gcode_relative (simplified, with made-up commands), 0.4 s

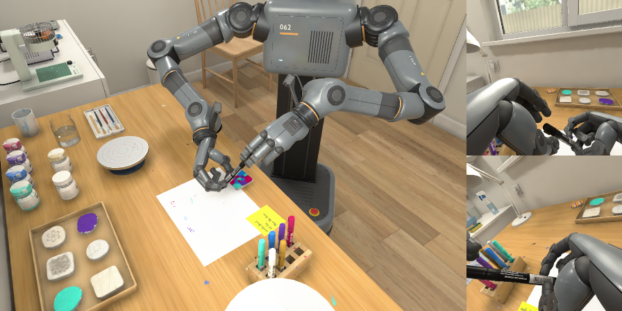R 644 -133 107, 34 81 -47, 89 -44 -12, 0, tips 13 35 106, 25 55 109, 6 44 65, -12 44 111. L 630 -74 201, 9 -61 -79, -93 23 -28, 32, tips 17 -22 124, 26 -70 125, 6 -71 124, -13 -40 67. Camera 1234 49 708, -74 -21 -64, -24 97 -3

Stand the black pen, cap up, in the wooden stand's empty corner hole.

T1 G91 G1 X0.0 Y0.0 Z0.0 A0.0 B0.0 C0.0 S0.1
T2 G91 G1 X1.3 Y-3.8 Z-4.7 A0.5 B-0.4 C0.2 S16.6
T2 M100 (thumb) 0.1 -5.7 0.1
T2 M100 (index) -0.7 8.7 0.1
T2 M100 (middle) 0.0 6.4 0.0
